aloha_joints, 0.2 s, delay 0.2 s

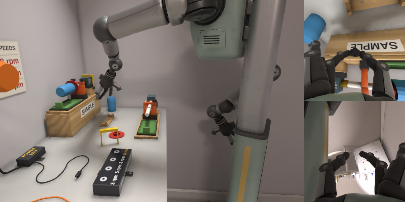R joints -42 15 -28 100 33 -94 86, -41 -223 717, -61 -17 -78, 10 -99 14, 25, tips 0 -22 145, 23 102 129, 0 21 146, -23 101 131. L joints 78 18 -98 71 -59 -36 62, 713 110 967, 52 11 -84, -26 97 -3, 20, tips 0 21 144, 23 -87 141, 0 -16 146, -23 -86 140. Torso joints 875. Base. Camera -167 845 1241, 54 -80 -27, -83 -56 -1
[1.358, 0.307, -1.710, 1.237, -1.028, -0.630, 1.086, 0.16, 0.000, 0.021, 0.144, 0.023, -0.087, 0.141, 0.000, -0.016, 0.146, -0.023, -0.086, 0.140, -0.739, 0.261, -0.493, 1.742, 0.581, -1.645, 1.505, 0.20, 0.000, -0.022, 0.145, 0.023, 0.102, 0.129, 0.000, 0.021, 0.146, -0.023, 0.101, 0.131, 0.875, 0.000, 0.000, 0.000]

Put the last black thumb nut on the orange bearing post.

[1.394, 0.404, -1.723, 1.605, -1.108, -0.690, 1.153, 0.04, 0.000, 0.009, 0.140, 0.023, -0.083, 0.143, 0.000, 0.002, 0.139, -0.023, -0.078, 0.145, -0.738, 0.260, -0.492, 1.740, 0.581, -1.644, 1.504, 0.20, 0.000, -0.022, 0.145, 0.023, 0.102, 0.130, 0.000, 0.021, 0.146, -0.023, 0.103, 0.128, 0.876, 0.000, 0.000, 0.000]
